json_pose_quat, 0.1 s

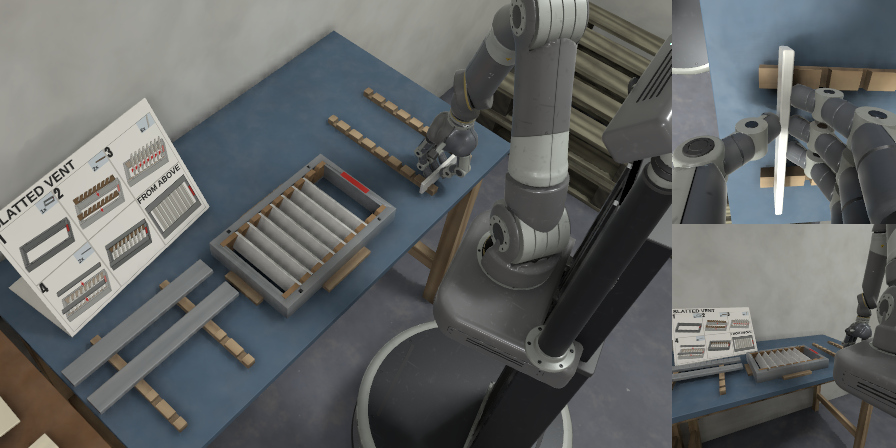R 301 -278 49, 9 -2 -100, 96 -25 10, 3, tips 0 -14 175, 30 12 177, 0 12 178, -30 12 177. Camera 76 880 1392, 22 -54 -81, -89 -46 6
{"arm": {"position": [0.301, -0.278, 0.049], "rotation": [0.039, 0.790, 0.612, 0.030], "gripper": 0.003, "thumb": [0.000, -0.014, 0.175], "index": [0.030, 0.012, 0.177], "middle": [0.000, 0.012, 0.178], "ring": [-0.030, 0.012, 0.177]}}

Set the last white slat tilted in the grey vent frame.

{"arm": {"position": [0.301, -0.279, 0.059], "gripper": 0.000, "thumb": [0.000, 0.013, 0.160], "index": [0.030, -0.002, 0.171], "middle": [0.000, -0.005, 0.171], "ring": [-0.030, -0.002, 0.171]}}
